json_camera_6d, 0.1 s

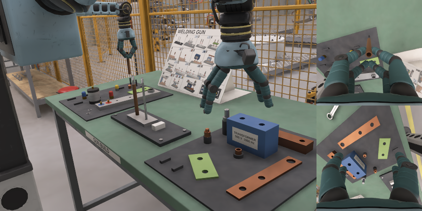R 168 -8 625, 9 94 33, -99 10 -3, 112, tips 19 -66 131, 19 66 131, -19 66 131, -19 -66 131. L -149 -249 1428, 9 94 34, 94 -19 29, 7, tips 19 11 131, 19 -12 131, -19 -7 130, -19 4 130. Base. Camera 381, -9 -94 -33
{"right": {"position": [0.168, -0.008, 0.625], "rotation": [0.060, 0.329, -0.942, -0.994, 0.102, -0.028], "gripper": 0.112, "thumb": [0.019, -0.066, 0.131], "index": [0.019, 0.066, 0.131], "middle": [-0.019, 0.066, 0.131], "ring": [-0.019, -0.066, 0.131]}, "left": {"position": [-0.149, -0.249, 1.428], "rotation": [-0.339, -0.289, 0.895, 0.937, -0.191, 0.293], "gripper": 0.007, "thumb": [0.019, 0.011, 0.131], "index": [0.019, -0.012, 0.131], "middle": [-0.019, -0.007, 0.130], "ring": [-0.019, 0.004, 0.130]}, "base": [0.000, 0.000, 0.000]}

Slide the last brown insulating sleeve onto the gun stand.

{"right": {"position": [0.168, -0.008, 0.625], "rotation": [0.060, 0.329, -0.942, -0.994, 0.103, -0.028], "gripper": 0.112, "thumb": [0.019, -0.066, 0.131], "index": [0.019, 0.066, 0.131], "middle": [-0.019, 0.066, 0.131], "ring": [-0.019, -0.066, 0.131]}, "left": {"position": [-0.151, -0.302, 1.388], "rotation": [-0.347, -0.287, 0.893, 0.934, -0.192, 0.301], "gripper": 0.000, "thumb": [0.019, 0.002, 0.127], "index": [0.019, 0.001, 0.125], "middle": [-0.019, 0.004, 0.125], "ring": [-0.019, -0.007, 0.125]}, "base": [0.000, 0.000, 0.000]}
